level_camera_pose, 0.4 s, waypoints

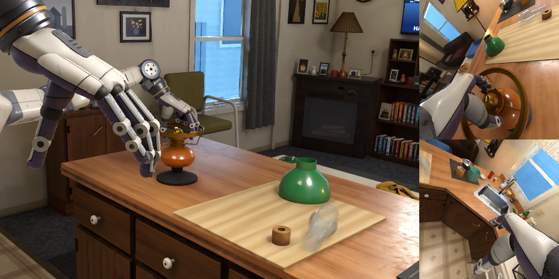R -119 155 505, 0 100 0, 100 0 2, 96, tips 15 -12 123, 21 106 124, 4 106 125, -13 107 122, -28 104 102. L -88 388 1559, 1 100 0, -100 1 7, 72, tips 18 -3 125, 23 -90 126, 6 -90 126, -10 -42 60, -22 -40 55. Base. Camera 1449, 1 25 97, 100 -3 0
R470539376500600500600500502096t500500500i500500500m500500500r500500500l500500500 L478597640501600500400501507072t500500500i500500500m500500500r500500500l500500500 B500500500

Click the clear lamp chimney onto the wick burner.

L478589640501600500400501507070t498498500r500500504l500500503
